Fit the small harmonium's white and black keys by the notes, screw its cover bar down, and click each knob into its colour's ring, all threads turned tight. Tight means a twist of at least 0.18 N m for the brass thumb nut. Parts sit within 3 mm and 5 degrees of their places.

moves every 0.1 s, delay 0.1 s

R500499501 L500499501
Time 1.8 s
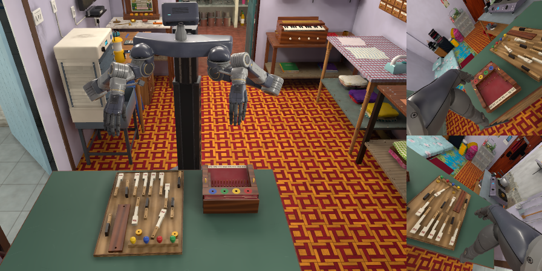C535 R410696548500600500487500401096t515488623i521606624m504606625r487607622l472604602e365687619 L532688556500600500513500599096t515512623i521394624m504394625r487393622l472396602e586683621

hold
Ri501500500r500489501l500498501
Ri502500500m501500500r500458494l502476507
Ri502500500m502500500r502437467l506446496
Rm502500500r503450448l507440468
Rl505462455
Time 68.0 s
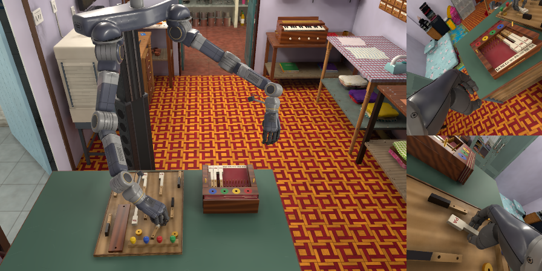C535 R453765475507600498597493475013t515533624i524561625m507561625r490541566l479539560e394689545 L573729568494599512504488599020t515471624i521436625m504436626r488435622l472433609e533664648

Rt500505500i500495500
Rt500502499i500499499m499499499
R500500501t501507498i499498499m499498498r500500499l500500499
Rt501512496i499496498m499496497r500500497l500500497
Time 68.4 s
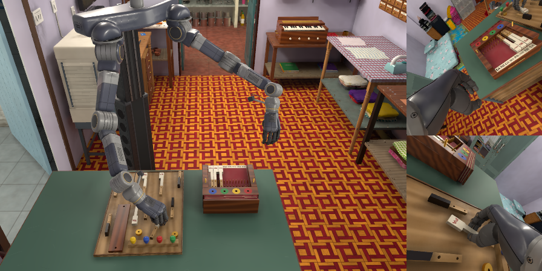C535 R453764475507600498597493475009t515534625i524558626m507557626r490541566l479539560e394689545 L573729568494599512504488599020t515471624i521436625m504436626r488435622l472433609e533664648

Rt502514495i499495498m500494497l501500497
Ri499494498r500500497
R499498501t501512496r500500497l501501497
R499497501
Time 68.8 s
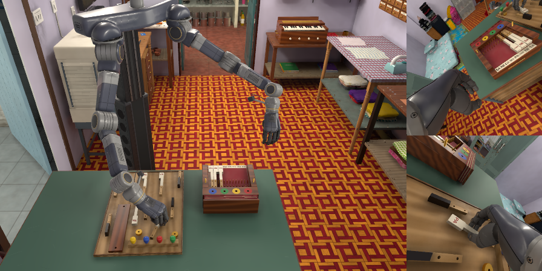C535 R453765475507600498597493475008t515535624i524558625m507558625r490540563l479539557e394689545 L573729568494599512504488599020t515471624i521436625m504436626r488435622l472433609e533664648

R500492501r500500497l500500498e496497497
R500486501r500500497l500500498e493498498
R501478503
R506471507500499500500r500501497l500501498
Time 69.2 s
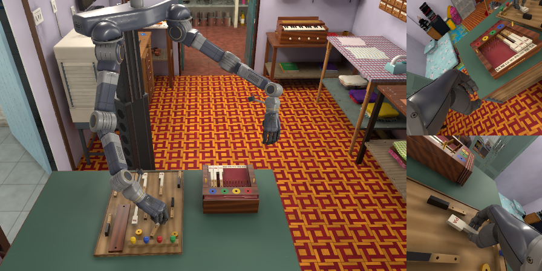C535 R454762475507600498597493475008t515535624i524558625m507558625r490540560l479540554e392688545 L573729568494599512504488599020t515471624i521436625m504436626r488435622l472433609e533664648

R514467513500498500500
R524469521501497500500
R532472527501497500500
R535473529500497500500r499501499l500501499
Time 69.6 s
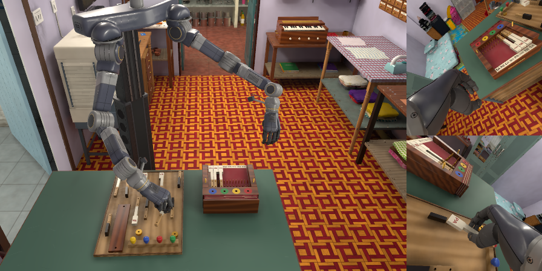C535 R460749480507600498597493478008t515535624i524558625m507558625r490541557l479540552e389690548 L573729568494599512504488599020t515471624i521436625m504436626r488435622l472433609e533664648

R535475529500497500500
R535478530500496500500e508499496
R536481531500496500500e510498494
R537484530500497500500e513497494
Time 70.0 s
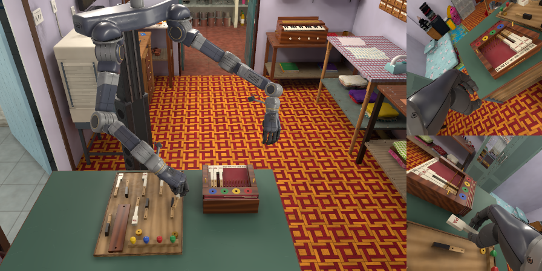C535 R476738492506600499598493483008t515535624i524558625m507558625r490542556l478541551e392691549 L573729568494599512504488599020t515471624i521436625m504436626r488435622l472433609e533664648

R538488531500496499500
R538492532500496499500
R539495533500496500500
R539497533500496500500
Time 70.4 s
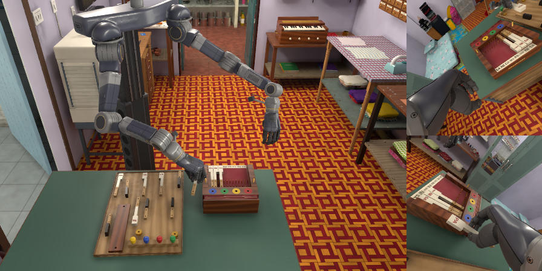C535 R493733505507600499599493488008t515535624i524558625m507558625r490542556l478541551e398690547 L573729568494599512504488599020t515471624i521436625m504436626r488435622l472433609e533664648

R539498532500496499500
R538499532500496499500
R537500531500497499500e528490494
R535502530500497500500e528489495
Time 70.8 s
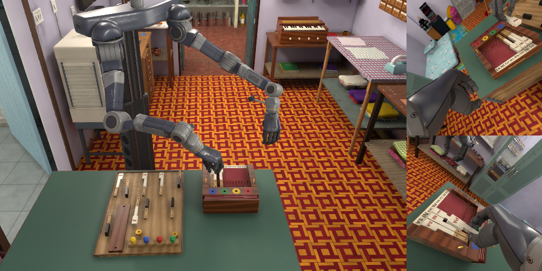C535 R512732518507600500600493494008t515535624i524558625m507558625r490542556l478541551e409688545 L573729568494599512504488599020t515471624i521436625m504436626r488435622l472433609e533664648

R527504524500497500500
R517509516500498499500
R509514508
R503517504
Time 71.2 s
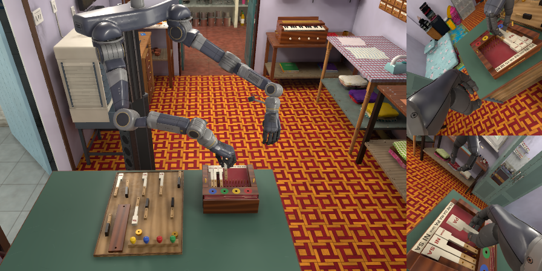C535 R524735528507600500600493498008t515535624i524558625m507558625r490542556l478541551e419685544 L573729568494599512504488599020t515471624i521436625m504436626r488435622l472433609e533664648

R500516502
R499515501
R498511500
hold
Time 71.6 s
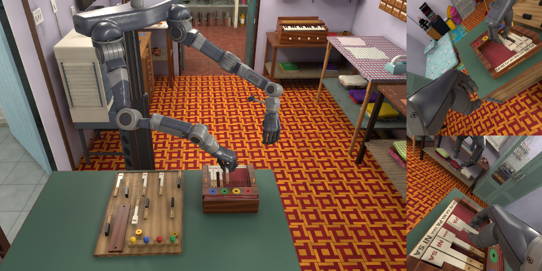C535 R526743529507600500600493498008t515535624i524558625m507558625r490542556l478541551e421686546 L573729568494599512504488599020t515471624i521436625m504436626r488435622l472433609e533664648

hold
hold
R499499501
hold
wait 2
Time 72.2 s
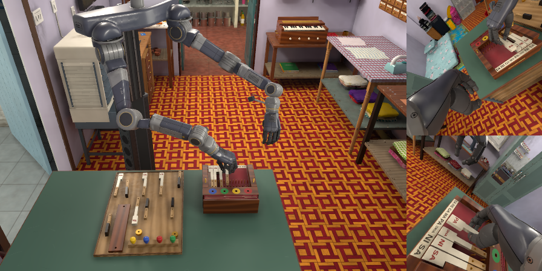C535 R526744529507600500600493498008t515535624i524558625m507558625r490542556l478541551e421686546 L573729568494599512504488599020t515471624i521436625m504436626r488435622l472433609e533664648

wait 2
R498500500500499500500
R499501500500498500500
R499502500500498500500
R499502500
